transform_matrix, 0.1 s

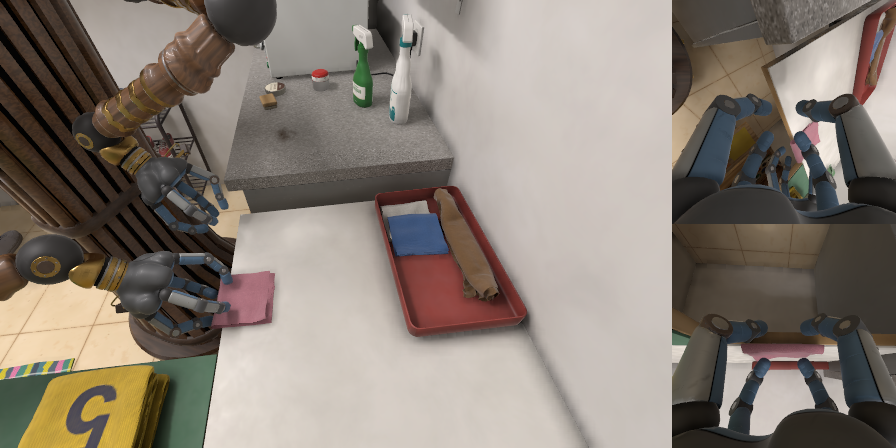R 449 -228 830, 62 34 -71, 10 86 50, 71, tips 0 -45 179, 45 0 179, 0 45 179, -45 0 179. L 338 -52 883, 66 6 -75, 47 75 47, 54, tips 0 37 179, 37 0 178, 0 -37 179, -37 0 178. Base. Camera 834 -444 1419, -26 62 -74, 94 33 -5
right matrix: -0.780 0.100 0.617 0.449 0.380 0.860 0.340 -0.228 -0.497 0.500 -0.709 0.830; gripper: 0.071; thumb: 0.000 -0.045 0.179; index: 0.045 0.000 0.179; middle: 0.000 0.045 0.179; ring: -0.045 0.000 0.179
left matrix: -0.591 0.466 0.659 0.338 0.661 0.748 0.064 -0.052 -0.463 0.474 -0.749 0.883; gripper: 0.054; thumb: 0.000 0.037 0.179; index: 0.037 0.000 0.178; middle: 0.000 -0.037 0.179; ring: -0.037 0.000 0.178
base: 0.000 0.000 0.000

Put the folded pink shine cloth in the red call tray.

right matrix: -0.781 0.100 0.617 0.451 0.379 0.860 0.341 -0.226 -0.497 0.500 -0.709 0.830; index: 0.044 0.000 0.179; middle: 0.000 0.044 0.179
left matrix: -0.591 0.466 0.659 0.338 0.661 0.748 0.064 -0.052 -0.463 0.473 -0.749 0.883; thumb: 0.000 0.037 0.178; index: 0.037 0.000 0.179; middle: 0.000 -0.037 0.178; ring: -0.037 0.000 0.179
base: 0.000 0.000 0.001
